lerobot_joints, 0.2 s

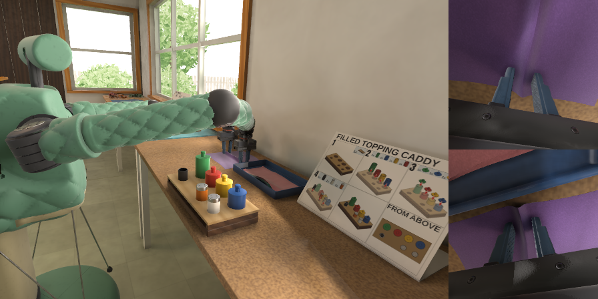R joints 107 23 -116 81 -72 74 -37, 904 -73 793, 0 0 -100, -100 4 0, 26. L joints 90 31 -89 81 89 -90 -42, 911 128 793, 0 0 -100, -100 4 0, 26. Torso joints 454. Base. Camera 216 -1124 1235, 46 84 -29, 89 -46 5
{"right_j1.pos": 106.8, "right_j2.pos": 23.4, "right_j3.pos": -116.1, "right_j4.pos": 80.8, "right_j5.pos": -71.7, "right_j6.pos": 74.0, "right_j7.pos": -36.5, "right_grip.pos": 24, "left_j1.pos": 90.1, "left_j2.pos": 30.9, "left_j3.pos": -89.3, "left_j4.pos": 81.3, "left_j5.pos": 89.4, "left_j6.pos": -90.4, "left_j7.pos": -42.1, "left_grip.pos": 24, "t1.pos": 454.4, "forward.pos": 0.0, "left.pos": 0.0, "turn_left.pos": 0.0}

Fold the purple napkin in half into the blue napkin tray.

{"right_j1.pos": 106.6, "right_j2.pos": 23.4, "right_j3.pos": -116.2, "right_j4.pos": 80.7, "right_j5.pos": -71.7, "right_j6.pos": 73.9, "right_j7.pos": -36.5, "right_grip.pos": 19, "left_j1.pos": 89.9, "left_j2.pos": 30.8, "left_j3.pos": -89.4, "left_j4.pos": 81.2, "left_j5.pos": 89.4, "left_j6.pos": -90.3, "left_j7.pos": -42.1, "left_grip.pos": 19, "t1.pos": 454.0, "forward.pos": 0.0, "left.pos": 0.0, "turn_left.pos": 0.0}
